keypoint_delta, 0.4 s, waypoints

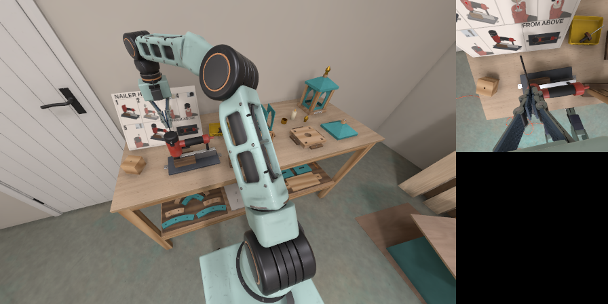R -261 388 545, 0 100 0, 92 0 39, 3. Base. Camera 618, 0 72 69, 100 0 0

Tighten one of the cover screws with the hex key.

R501501497504501503496501499 B500500500
